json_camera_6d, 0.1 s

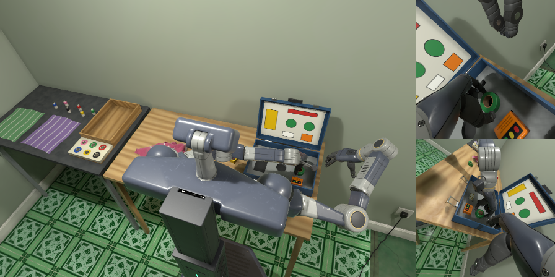R 595 142 1277, 10 67 74, -79 -40 47, 96, tips 15 -12 123, 21 106 124, 4 106 125, -13 107 122, -28 104 102. L 462 155 1437, 10 68 73, -60 62 -50, 28, tips 14 -17 124, 15 -76 125, 6 -45 63, -10 -43 56, -22 -42 51. Base. Camera 1250, -10 -67 -74
{"right": {"position": [0.595, 0.142, 1.277], "rotation": [-0.611, 0.628, -0.482, -0.785, -0.402, 0.471], "gripper": 0.096, "thumb": [0.015, -0.012, 0.123], "index": [0.021, 0.106, 0.124], "middle": [0.004, 0.106, 0.125], "ring": [-0.013, 0.107, 0.122], "little": [-0.028, 0.104, 0.102]}, "left": {"position": [0.462, 0.155, 1.437], "rotation": [0.791, 0.390, -0.471, -0.603, 0.624, -0.497], "gripper": 0.028, "thumb": [0.014, -0.017, 0.124], "index": [0.015, -0.076, 0.125], "middle": [0.006, -0.045, 0.063], "ring": [-0.010, -0.043, 0.056], "little": [-0.022, -0.042, 0.051]}, "base": [0.000, 0.000, 0.000]}

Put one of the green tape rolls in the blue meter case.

{"right": {"position": [0.595, 0.142, 1.277], "rotation": [-0.611, 0.628, -0.482, -0.785, -0.402, 0.471], "gripper": 0.096, "thumb": [0.015, -0.012, 0.123], "index": [0.021, 0.106, 0.124], "middle": [0.004, 0.106, 0.125], "ring": [-0.013, 0.107, 0.122], "little": [-0.028, 0.104, 0.102]}, "left": {"position": [0.462, 0.156, 1.438], "rotation": [0.791, 0.390, -0.471, -0.603, 0.624, -0.496], "gripper": 0.013, "thumb": [0.015, -0.025, 0.123], "index": [0.015, -0.069, 0.124], "middle": [0.006, -0.045, 0.062], "ring": [-0.010, -0.043, 0.056], "little": [-0.022, -0.042, 0.051]}, "base": [0.000, 0.000, 0.000]}
